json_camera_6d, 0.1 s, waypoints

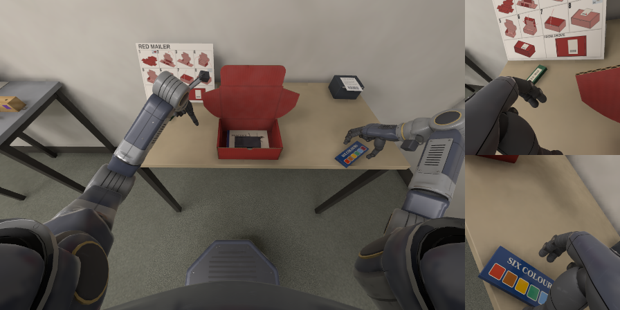R 491 -27 641, 0 57 82, -57 -67 47, 75, tips 14 2 124, 24 92 125, 6 92 125, -10 40 66, -22 39 60. L -163 -151 639, 20 44 88, 60 66 -46, 72, tips 15 -3 124, 24 -90 125, 7 -91 125, -10 -40 66, -22 -39 59. Base. Head 0 55. Camera 1319, 0 -57 -82
{"right": {"position": [0.491, -0.027, 0.641], "rotation": [-0.822, 0.468, -0.323, -0.569, -0.675, 0.470], "gripper": 0.075, "thumb": [0.014, 0.002, 0.124], "index": [0.024, 0.092, 0.125], "middle": [0.006, 0.092, 0.125], "ring": [-0.010, 0.040, 0.066], "little": [-0.022, 0.039, 0.060]}, "left": {"position": [-0.163, -0.151, 0.639], "rotation": [0.777, -0.616, 0.130, 0.597, 0.655, -0.463], "gripper": 0.072, "thumb": [0.015, -0.003, 0.124], "index": [0.024, -0.090, 0.125], "middle": [0.007, -0.091, 0.125], "ring": [-0.010, -0.040, 0.066], "little": [-0.022, -0.039, 0.059]}, "base": [0.000, 0.000, 0.000], "head": [-0.002, 0.961]}

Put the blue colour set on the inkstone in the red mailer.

{"right": {"position": [0.491, -0.028, 0.640], "rotation": [-0.818, 0.470, -0.332, -0.576, -0.671, 0.468], "gripper": 0.074, "thumb": [0.015, 0.002, 0.124], "index": [0.024, 0.092, 0.125], "middle": [0.006, 0.092, 0.125], "ring": [-0.010, 0.040, 0.065], "little": [-0.021, 0.039, 0.060]}, "left": {"position": [-0.225, -0.197, 0.695], "rotation": [0.607, -0.759, 0.233, 0.780, 0.514, -0.357], "gripper": 0.072, "thumb": [0.015, -0.003, 0.124], "index": [0.024, -0.091, 0.125], "middle": [0.007, -0.091, 0.125], "ring": [-0.010, -0.040, 0.066], "little": [-0.021, -0.039, 0.060]}, "base": [0.000, 0.000, 0.000], "head": [-0.011, 0.966]}
